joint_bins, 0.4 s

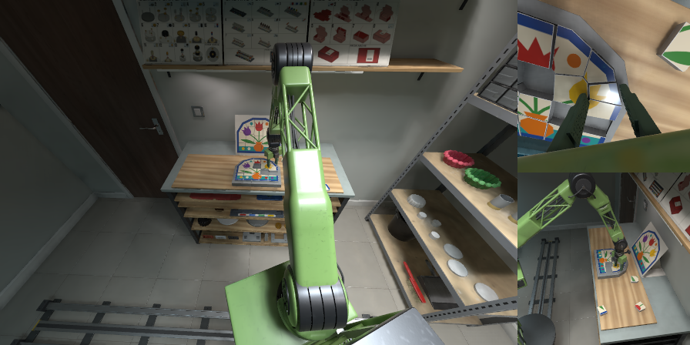R joints 17 52 106 0 22 -27, 815 -225 937, 1 0 -100, 17 -99 0, 52. Torso joints 816. Base. Camera 17 167 1740, 67 -24 -70, -34 -94 0

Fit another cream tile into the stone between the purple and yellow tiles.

128 123 128 128 133 128 128 128 128 128 128
